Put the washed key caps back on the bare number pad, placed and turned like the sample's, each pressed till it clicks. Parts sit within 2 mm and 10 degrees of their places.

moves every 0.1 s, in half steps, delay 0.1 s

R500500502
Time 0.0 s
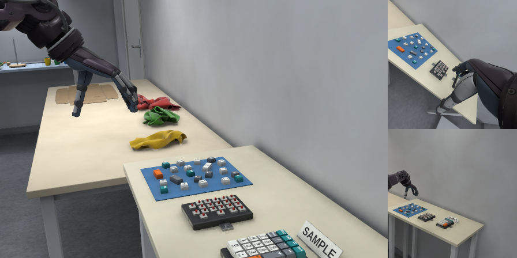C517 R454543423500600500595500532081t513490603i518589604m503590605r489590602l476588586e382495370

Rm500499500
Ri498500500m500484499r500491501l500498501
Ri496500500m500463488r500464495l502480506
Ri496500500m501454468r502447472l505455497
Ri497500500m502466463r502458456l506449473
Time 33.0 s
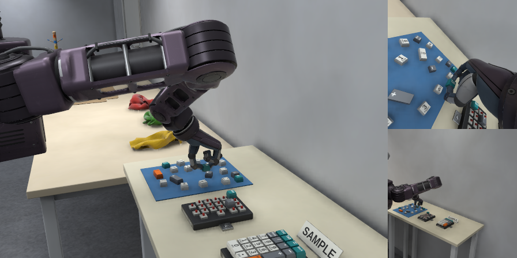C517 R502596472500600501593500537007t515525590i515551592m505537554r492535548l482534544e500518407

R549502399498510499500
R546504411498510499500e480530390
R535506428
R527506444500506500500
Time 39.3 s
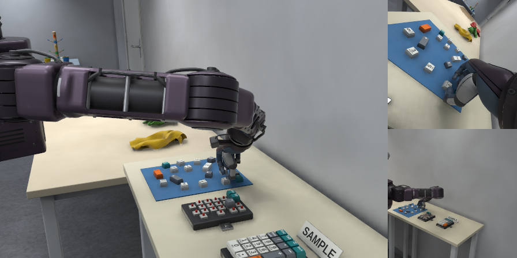C517 R513604479500600500469500595012t514522591i514557592m505537562r492533556l482533550e500536400

R497516501
R497508501
hold
hold
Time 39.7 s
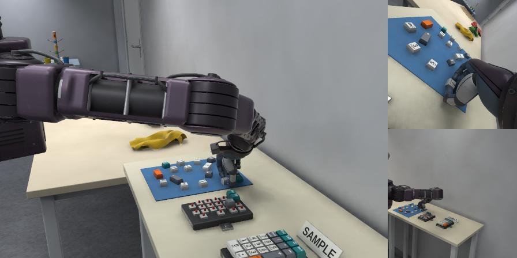C517 R513607479500600500468500595012t514522591i514557592m505537562r492533556l482533550e500538401

Rt500505500i500495500
hold
Ri501495500
Rt500499500i500499500
Rt500500498i500497498r500500499
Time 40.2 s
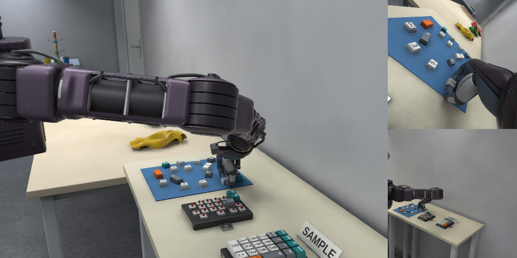C517 R513607479500600500468500595007t514526591i515553592m505537562r492533556l482533550e500538401

Rt501503497i501495497m500500498r500500498l500501498
Rt501506497i501494497m500500497r500500497l501500498
R497496501l501501498
R497490501t500506498i501494498m500500497r500500498l501501498
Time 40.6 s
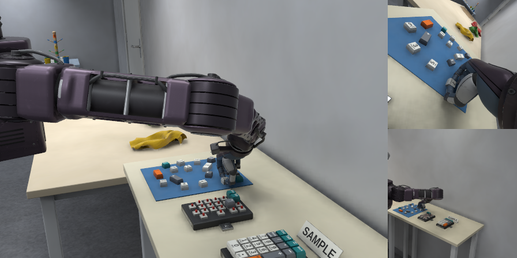C517 R513607479500600500468500595007t515525590i515552591m505537560r492533554l482533548e500538401

R498466499r500500498l500500498
R497446496t500507498i501493498m500500497r500500498l500500498e502462487
R492442476i501493497r500500498l500500498e501460467
R485456453e495466446
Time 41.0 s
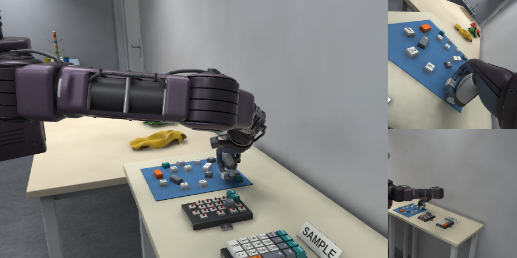C517 R513602479500600500468500595006t514525590i515551592m505537557r492533551l482534546e500535400

R477478424500502500500t501507497m500500498r500500498l500500498
R475488410
R470504401
R472504402497502501500m500501498r500501499l500501499
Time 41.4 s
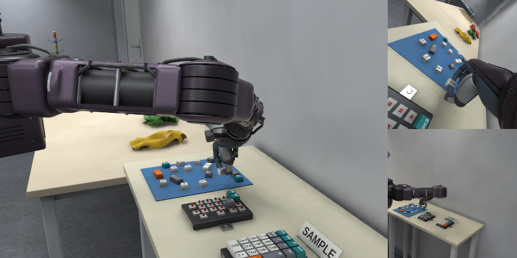C517 R510596466500600501470499595006t514525590i515551592m505537555r492533549l482534544e498530386

R474504416
R480506437
R488506465500500500500
R495508487r499501499
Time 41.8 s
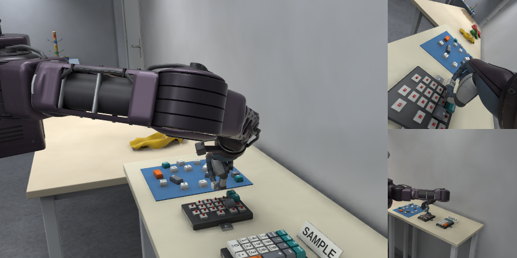C517 R505597450500600500470500596007t514525590i515551592m505538553r492534548l482535543e493530371

hold
hold
hold
hold
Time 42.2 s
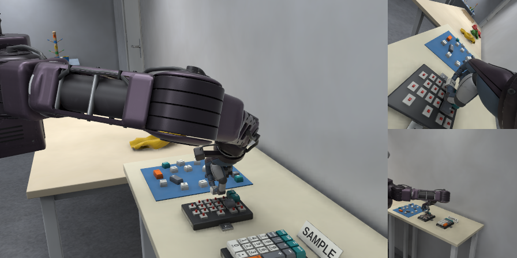C517 R505598448500600500471500596007t514525590i515551592m505538553r491535547l482535543e492531369

R499512502500502500500t501505498i501494497r500501499e499512497
R499522502500504500500t501504498i501495497e500516500
R499522502i501496498r500501500e501516503
R499512502t500503499m500500501r500500501l500500501
Rm500500502
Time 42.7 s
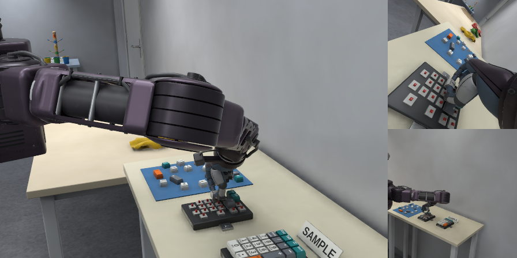C517 R505602448500600500472500596007t515525590i515551592m505538553r491536547l482535543e492533369

Rt500502499i500498499m500500501
R499500502t500501500i500499500
Rt500499500i500501500m500500499r500500499l500500499
Rt500497500i500503500
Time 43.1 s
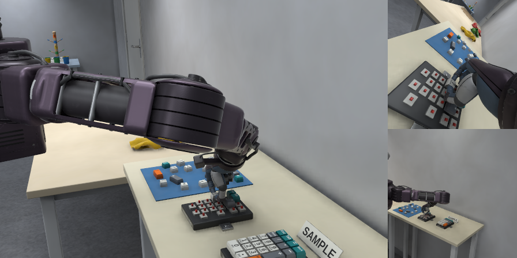C517 R505602448500600500472500596007t515525590i515551592m505538554r491536548l482535543e492533369

Rt500496500i500503500m500500499
hold
R497496501t500501500i500503500m500499502r500500501l501499502
R500486496495500497500t500501500
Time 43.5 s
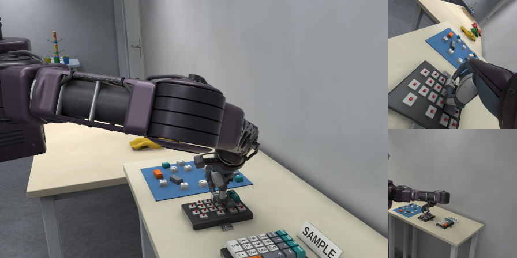C517 R505603448500600500472500596012t515521590i515554592m505538553r492536547l481535542e492533370

R503476488490500497500m500499503r500500501l501499502
R506480478488500497500m500500505r500498503l501499502
R508492475488500497500m500500505r500499505l500499504
R505508480i499500500m500500505r500500504
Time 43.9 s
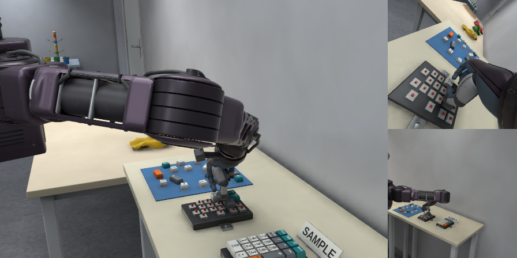C517 R506599446501600495472505596012t515523590i515557592m505536557r492535549l482533545e492531369

R502516492r500500502l500500503
R498518499r500500502
R498518499
R498516499497500501500r500500502l500500501
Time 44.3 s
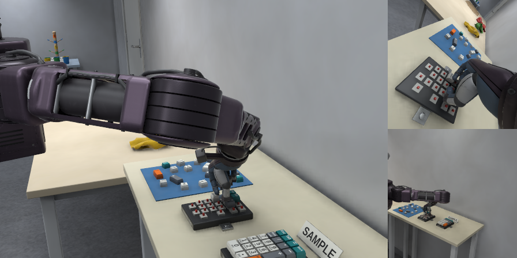C517 R507601443503600493472508596011t515523590i515555590m505536562r492534553l482533549e491532368

Ri499502503
Ri499503504
hold
Ri499504505
R499508497498500499500
R499494497502500501500i499505505
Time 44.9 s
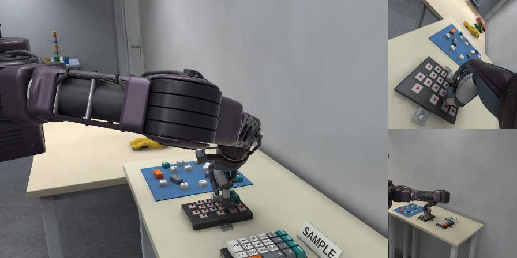C517 R507601444502600493473507596010t515523590i515554589m505536562r492534555l482533550e491532368

R496486507504498502500i499505505
R490482526508496502500
R482484551508494502500
R476490573508494502500i500498498
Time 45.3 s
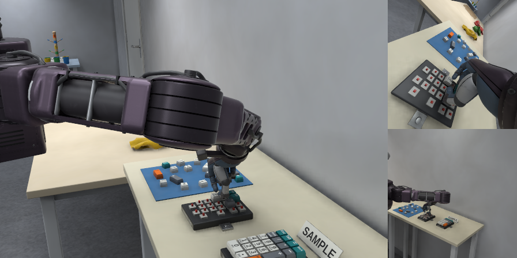C517 R506598446501600497471503596013t515523590i514559595m505536562r492534555l482533550e491532368

R471496591505492503500i501497497e530500566
R468500602504490502500e534496586
R464500609502490501500i500499499
R462500615501488498500
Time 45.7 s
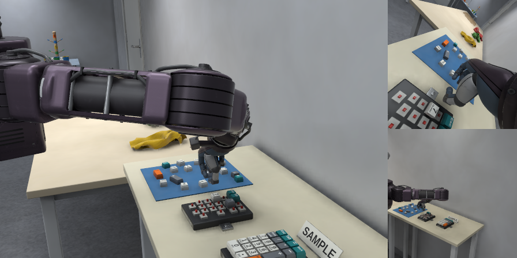C517 R501598463500600500466500594012t515522590i515557592m505536562r492534555l482533550e496532380

R462498615501488498500
R463500613500488500500m500500501e513502606
R464504605500490500500e505502603
R469506596500492500500
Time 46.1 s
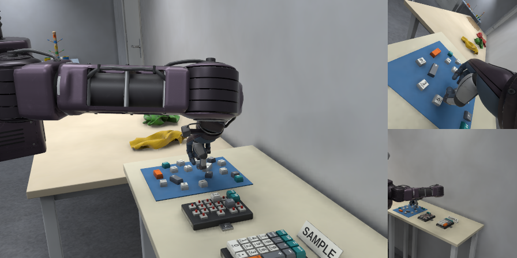C517 R494598485499600500458500591012t515522590i514557592m505536562r492534555l482533550e501532400

R474508581501494498500
R479510561501494498500
R484512541
R490510526
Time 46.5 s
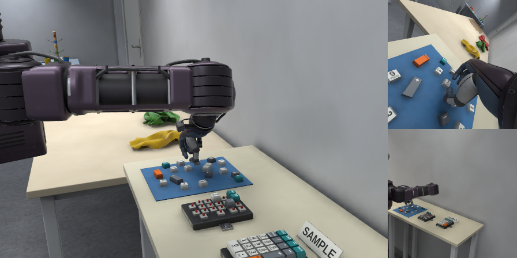C517 R489600500500600499454501589012t515522590i514557592m505536563r492534555l482533550e500534417

R494506513
R496504505
R497502501
hold
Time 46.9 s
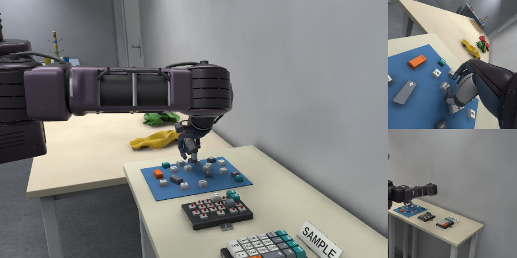C517 R489601502500600500454500589012t515522590i514557592m505536563r492534555l482533550e499536420

R497500501500498500500
hold
hold
R497512501
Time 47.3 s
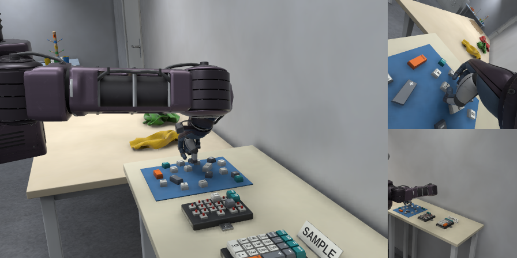C517 R489601502500600500453500588012t515522590i514557592m505536563r492534555l482533550e499536420

R497524501
R497528501
R497522501
R497516501
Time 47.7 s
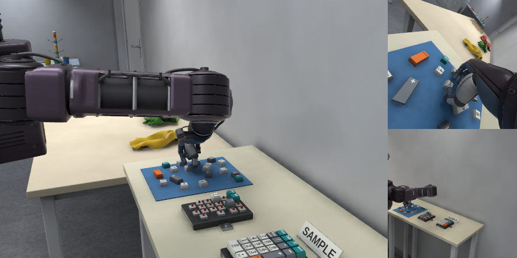C517 R489605502500600500453500588012t515522590i514557592m505536563r492534555l482533550e499539421

R497510501t500505500i501495500
hold
Ri501495500
Rt500498500i500499499
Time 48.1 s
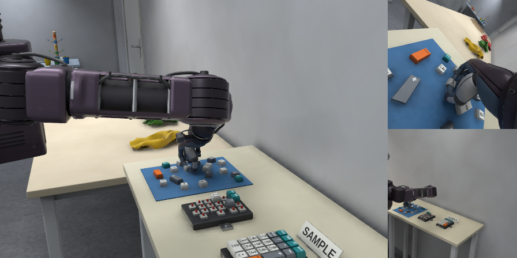C517 R489607502500600500453500588006t515526591i515553592m505536563r492534555l482533550e499540421

Rt500500499i500497498m500500499
Rt500503498i500495497m500500497r500500498l501500498
Rt500506497i501494497
R498496499i501495498m500500497r500500498
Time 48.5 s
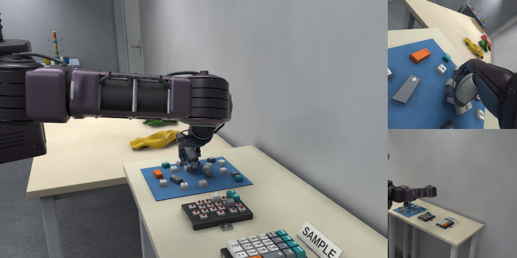C517 R489607502500600500453500588006t515525590i515552591m505536561r492534554l482533549e499540421

R498490499t501507498i501494498m500500497r500500498l501500498
R497466501r500500498e503472495
R496446498500504500500i501493497m500500497r500500498l500500498e505458489
R497442483500516500500r500500498l500500498e509444473
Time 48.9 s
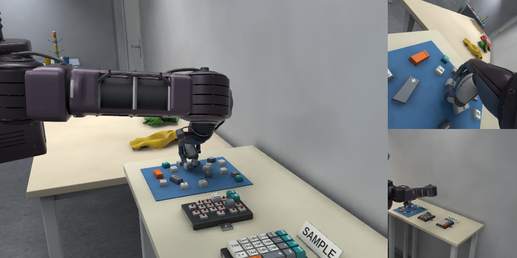C517 R489603502500600500453500588006t515526590i515552592m505536557r492534552l483533547e499539421

R501458462500532500500
R507476441500550500500m500500498r500500498l500501498
R506492427500562500500e505454427
R505500416499574502500e503494403
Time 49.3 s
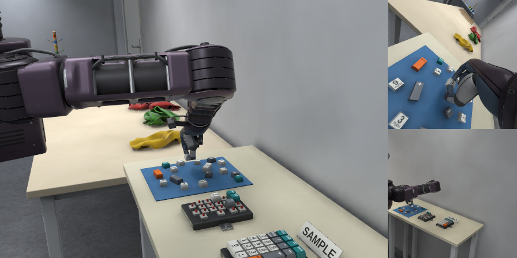C517 R490596494501600500476500597006t515526590i515552592m505537555r492534549l482533544e501527413

R505500407499582502500t500507497m500501499r500501498l500501499e498534390
R512498399500592500500
R514498393501598498500
R515498392501600498500
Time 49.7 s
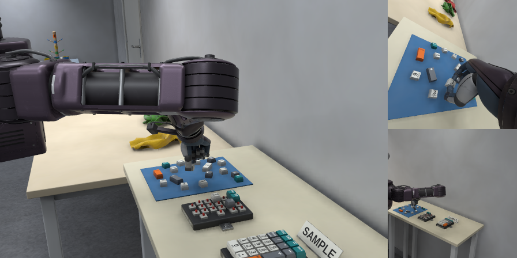C517 R492597475500600500530501595006t515526590i515552592m505537553r492535547l482534543e500530394

R512498393500598500500m500500499r499501499l500501500e479520430
R512502399500592500500
R509504409498584499500e488502465
R508506424497570501500e494484484
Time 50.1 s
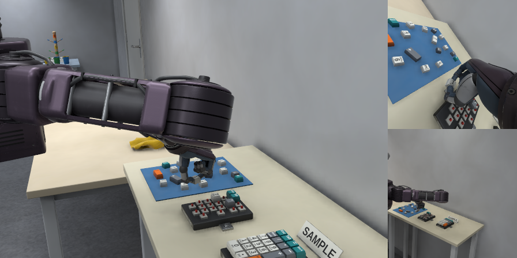C517 R494596455500600501581499559006t515526590i515552592m505537553r491536547l482535543e496536378

R507506441497554501500e502462505
R504508464497534501500e507456512
R502508483498516499500e506474514
R500506496e502490510
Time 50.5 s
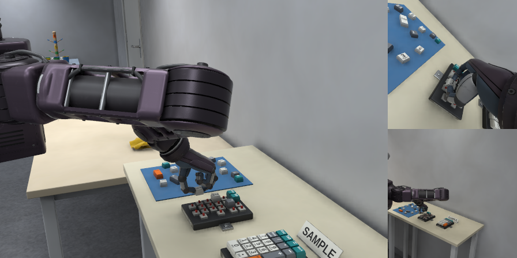C517 R496598445500600501595500530006t515526590i515552592m505537552r491536547l482535543e496531377

Re500500504
R499500502
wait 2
R499508502
R498518499t501505498i501495498
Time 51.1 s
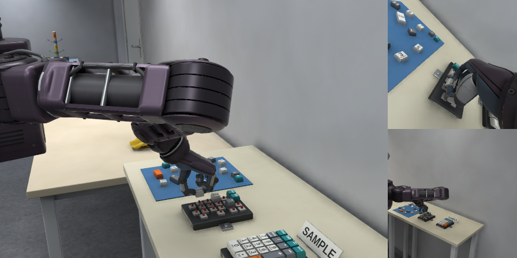C517 R496598444500600500596500529006t515526590i515552592m505537552r491536547l482535543e496529378

R498520499t501504498
R497514501i501496498m500500501r500500501
R499506502t500503499i501497499m500500502l500499501
Rt500502499i500498499m500500501
